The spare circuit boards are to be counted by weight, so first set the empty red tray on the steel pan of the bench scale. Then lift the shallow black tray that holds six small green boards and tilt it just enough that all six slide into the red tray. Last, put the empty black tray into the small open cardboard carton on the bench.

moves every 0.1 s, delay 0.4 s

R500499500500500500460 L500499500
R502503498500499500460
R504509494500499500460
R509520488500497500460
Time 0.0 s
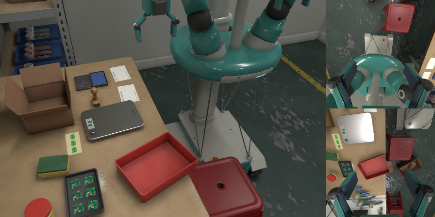C541 R494602448500600500595500532096e510552518 L605591484500600500405500468096e637548546

R513532481500496500460
R517540477500495500467
R518543474500494500500
R518543474500494500500
R518543474499494500500
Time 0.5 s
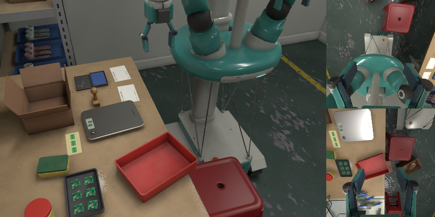C541 R498610443500600500594500535054e510554514 L605591484500600500405500468096e637548546

R518543474499494500500
R518543474499494500500
R518544474499494500500
R518544475500494500500
R517544476500494500500
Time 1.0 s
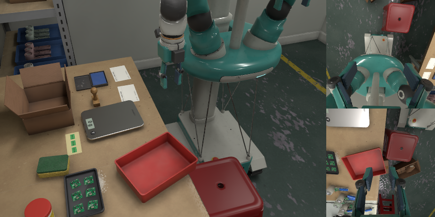C541 R508634429500600500589500545036e511561499 L605591483500600500405500468096e637548546

R516544476499494500500
R515545478499494500500
R513545481499494500500
R509538487499496500500
R504527493499497500500
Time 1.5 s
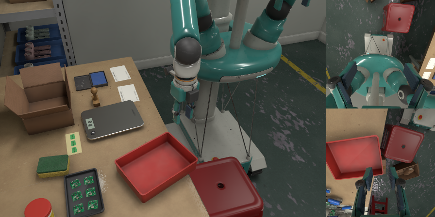C541 R517658415500600501584500555036e515574482 L605591483500600500405500468096e637548546

R501514498
hold
hold
hold
hold
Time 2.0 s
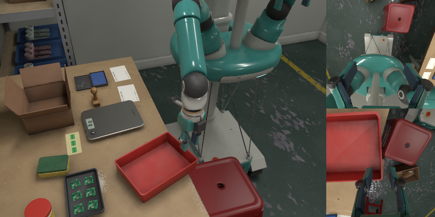C541 R521676409500600500579500561036e518585473 L605591483500600500405500468096e637548546

hold
hold
R500497501
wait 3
R500505500
R500512500500500499500
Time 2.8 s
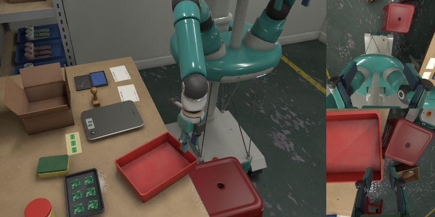C541 R521676409500600500579500561036e517585474 L605591483500600500405500468096e637548546

R500522500
R500526500
R500522500
R499513500500500500500
R499505501
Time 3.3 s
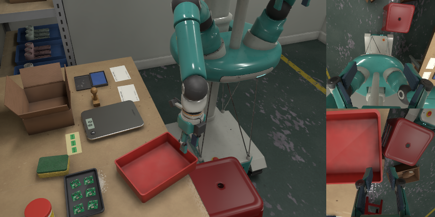C541 R521680409500600500579500561036e517588472 L605591483500600500405500468096e637548546

hold
hold
R501498500500500500464
hold
R500499500
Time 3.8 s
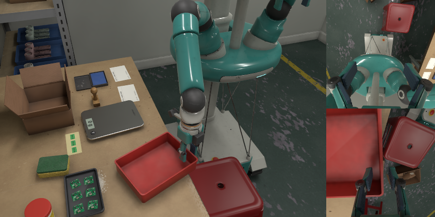C541 R521689409501600500579499561036e517592470 L605591483500600500405500468096e637548546

hold
hold
hold
hold
hold
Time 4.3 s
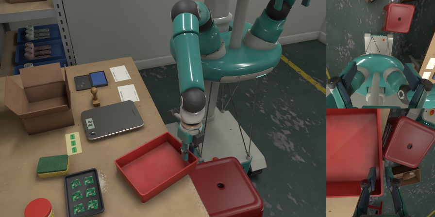C541 R522688409500600500579499561007e517592470 L605591483500600500405500468096e637548546

R500497501
R500491501
R499482502
R495472508500497500500
R489467516500493500500
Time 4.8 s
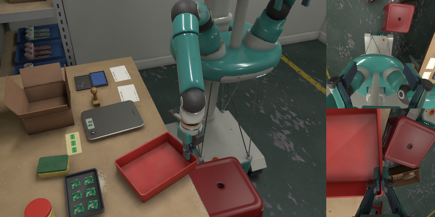C541 R521689409501600500579499561002e517592470 L605591483500600500405500468096e637548546

R480473528500488500500
R473484538500484500500
R470493543500482500500
R468497544500482501500
R467499543500482501500
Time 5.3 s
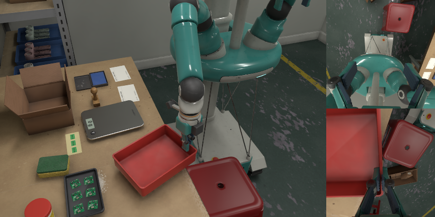C541 R518677414501600500575499566002e514581478 L605591483500600500405500468096e637548546

R467499543500482501500
R467499542500481500500
R466499542501481500500
R466499541501482501500
R465499540500482501500
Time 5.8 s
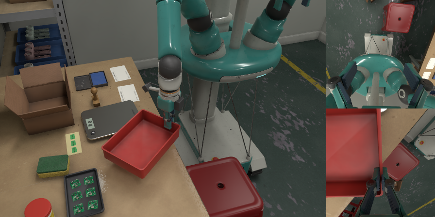C541 R502675436501600500549500587002e504570493 L605591483500600500405500468096e637548546

R465499540500481501500
R465499539500481500500
R464499538500481500500
R463499537500481501500
R464500537500481501500
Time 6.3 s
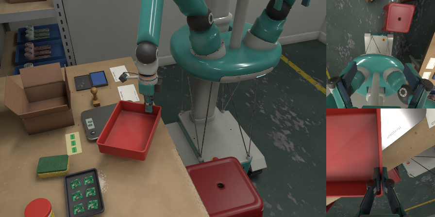C541 R483676458501600500517500599002e497564506 L605591483500600500405500468096e637548546

R464501536500482501500
R465504533500482501500
R469508530500484500500
R479511520500489500500
R489511511500494501500
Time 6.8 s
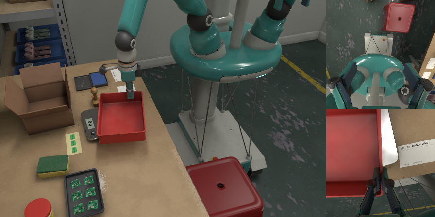C541 R464676478501600500482500598002e492563515 L605591483500600500405500468096e637548546

R496507504500497501500
hold
R500499500499500500500
hold
hold
